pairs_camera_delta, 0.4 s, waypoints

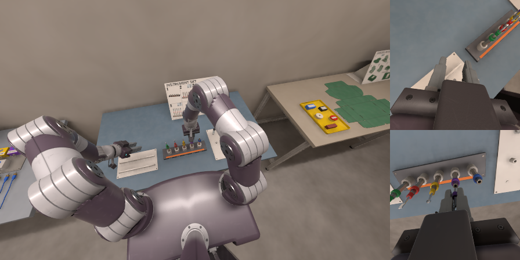R -24 47 831, 0 54 84, 97 -19 12, 11. L -350 99 782, 41 -5 91, 80 50 -33, 34. Base. Camera 890, 0 -54 -84

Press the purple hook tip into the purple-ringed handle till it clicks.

R: position x=+1 y=+7 z=+10 grip=-11 | L: position x=+0 y=+0 z=+0 | base forward=+0 left=+0 turn_left=+0.0
